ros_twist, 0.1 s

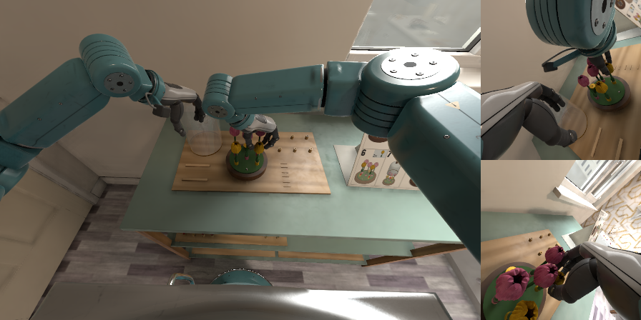R 501 -46 143, 1 0 -100, 30 -96 0, 28, tips 15 25 124, 25 68 126, 6 69 125. L 505 147 218, 0 0 -100, -88 48 0, 52, tips 15 -15 125, 24 -82 125, 6 -81 125. Base. Camera 143 2 549, 59 1 -80, 2 -100 0

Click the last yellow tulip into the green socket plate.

right_twist: {linear: {x: 0.000, y: 0.000, z: 0.000}, angular: {x: 0.00, y: 0.00, z: 0.00}}
right_gripper: {position: 0.035}
right_thumb: {thumb_x: -0.001, thumb_y: 0.013, thumb_z: 0.000}
right_index: {index_x: 0.000, index_y: -0.005, index_z: 0.010}
right_middle: {middle_x: 0.000, middle_y: 0.003, middle_z: 0.010}
left_twist: {linear: {x: 0.232, y: 0.002, z: 0.100}, angular: {x: 0.00, y: 0.00, z: 0.00}}
left_gripper: {position: 0.046}
left_thumb: {thumb_x: 0.003, thumb_y: -0.030, thumb_z: 0.000}
left_index: {index_x: 0.000, index_y: -0.018, index_z: 0.001}
left_middle: {middle_x: 0.000, middle_y: 0.033, middle_z: 0.000}
cmd_vel: {linear: {x: 0.000, y: 0.000}, angular: {z: 0.00}}
